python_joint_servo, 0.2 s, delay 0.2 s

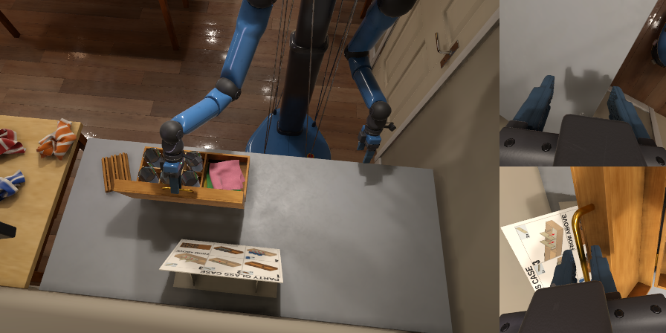R joints 30 30 87 17 -86 64, 654 -468 1119, 57 0 -82, -82 0 -57, 22. L joints 13 -22 124 5 -81 -93, 378 263 963, 38 0 -93, -91 -16 -37, 70. Torso joints 825. Base. Camera 1024 -166 2255, -39 -4 -92, -9 100 0
right.servo_j([0.515, 0.520, 1.516, 0.289, -1.493, 1.115])
right.gripper.move(0.022)
left.servo_j([0.224, -0.378, 2.161, 0.089, -1.406, -1.631])
left.gripper.move(0.070)
torso.move(0.825)
base.move(0.000, 0.000, 0.000)

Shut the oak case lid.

right.servo_j([0.510, 0.524, 1.484, 0.287, -1.463, 1.111])
